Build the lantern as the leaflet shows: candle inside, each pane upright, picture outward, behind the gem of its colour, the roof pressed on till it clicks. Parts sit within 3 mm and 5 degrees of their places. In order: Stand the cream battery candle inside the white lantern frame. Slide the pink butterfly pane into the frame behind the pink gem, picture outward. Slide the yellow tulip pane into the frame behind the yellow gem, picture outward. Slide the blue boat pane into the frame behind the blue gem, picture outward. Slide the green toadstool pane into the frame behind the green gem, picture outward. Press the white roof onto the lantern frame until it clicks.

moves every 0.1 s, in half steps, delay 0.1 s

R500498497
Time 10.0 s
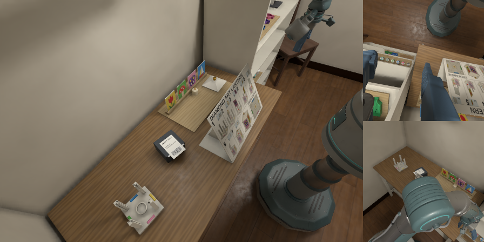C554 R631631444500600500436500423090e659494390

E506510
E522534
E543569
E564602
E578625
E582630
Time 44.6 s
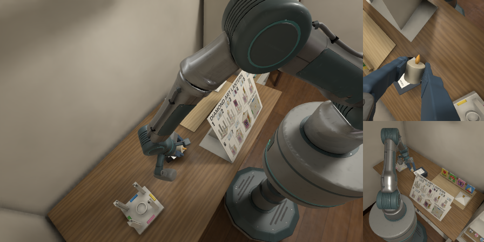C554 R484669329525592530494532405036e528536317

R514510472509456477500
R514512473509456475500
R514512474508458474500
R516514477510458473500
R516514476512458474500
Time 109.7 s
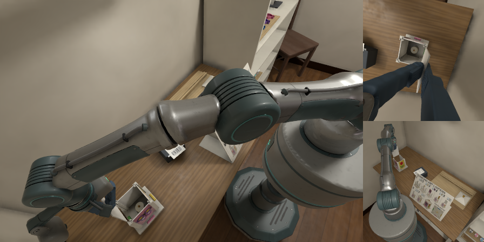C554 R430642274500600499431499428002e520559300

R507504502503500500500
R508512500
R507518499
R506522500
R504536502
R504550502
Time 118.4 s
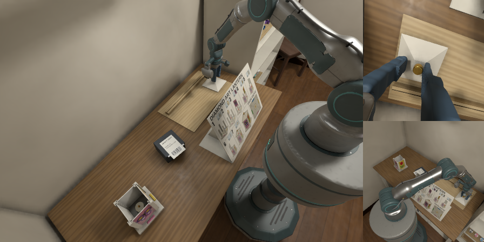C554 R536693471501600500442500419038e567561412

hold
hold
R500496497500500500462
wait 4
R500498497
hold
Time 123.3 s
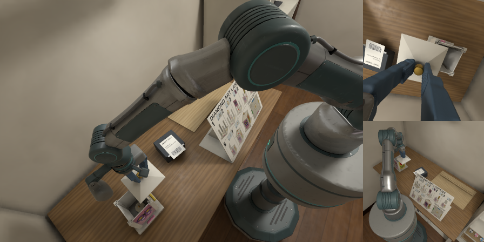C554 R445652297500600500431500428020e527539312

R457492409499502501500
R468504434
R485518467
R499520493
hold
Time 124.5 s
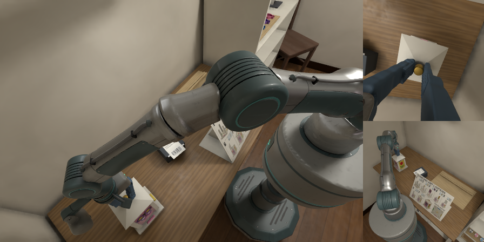C554 R436655281500600499430499428020e522553303

hold
hold
hold
R503506500
R503514500
R503520500
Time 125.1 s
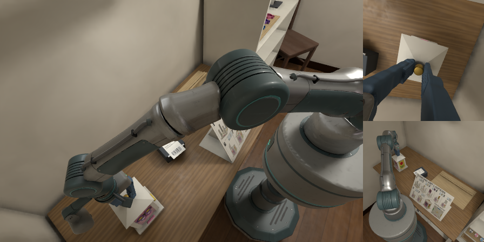C554 R437655281500600499430499428020e522553303

R503516500
R503514500
R503512500
hold
hold
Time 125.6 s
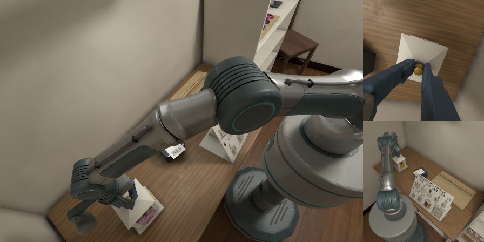C554 R436660281500600499430499428020e521556303

R503510500
R504516501
R504524501
R504530501
R503532500
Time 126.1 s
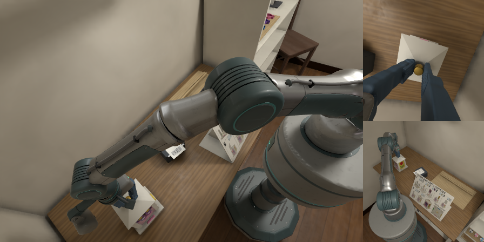C554 R437660281499600499430499428020e520557302

R503530500
hold
hold
R503518500
R503508500
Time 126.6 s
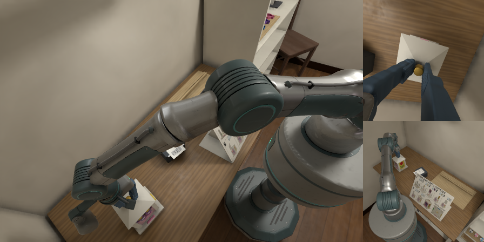C554 R436661281499600499430499428020e520558302

R503500500
R503492500
R503490500
hold
hold
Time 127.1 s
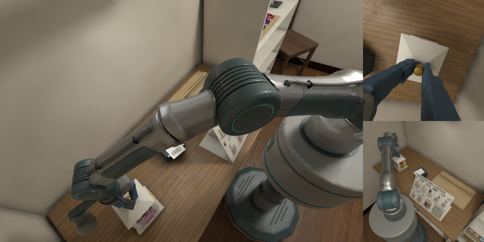C554 R436661281500600499430499428020e521556302

R504492501499500501531
hold
hold
hold
hold
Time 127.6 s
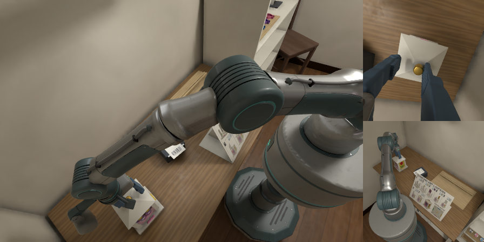C554 R436660281499600499430499428051e521555303

hold
R504490499
R503480497
R500458497
R501436499
R506418506
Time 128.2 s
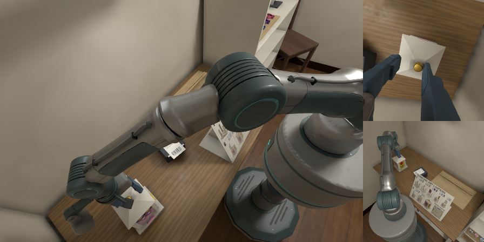C554 R436655281499600499430499428051e522554303

R513416519
R518426538501500499500
R528446560
R535466573
R537474575
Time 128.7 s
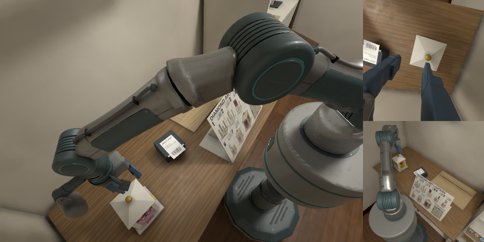C554 R441638292500600499430499428051e528538309

R532480564
R522486546
R512492524503500500500
R507496510
hold
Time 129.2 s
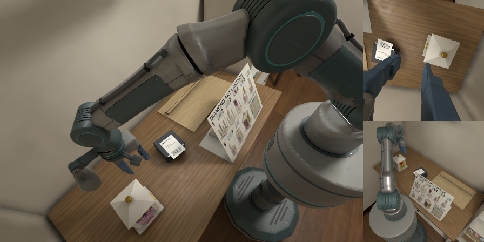C554 R445635302500600500430500428051e532531314

hold
hold
hold
hold
hold
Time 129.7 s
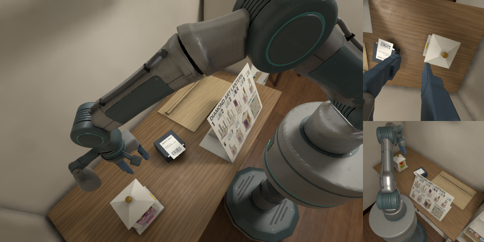C554 R445635302500600500430500428051e532531314

hold
hold
hold
hold
hold
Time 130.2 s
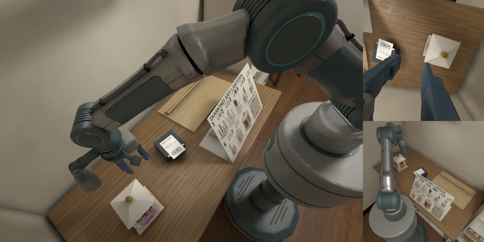C554 R445635302500600500430500428051e532531314

done
